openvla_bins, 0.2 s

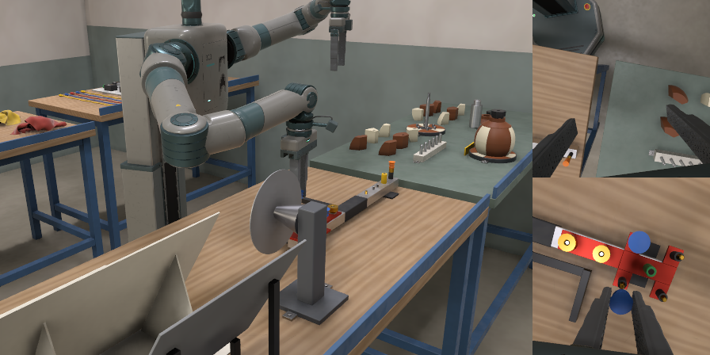R 85 45 1444, 0 94 34, -46 30 -84, 29. L 259 -409 1978, 0 94 34, 31 -32 89, 128. Base. Camera 648, -1 -94 -33

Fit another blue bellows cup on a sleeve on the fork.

130 135 129 128 128 128 0 128 128 128 128 128 128 255 128 128 128
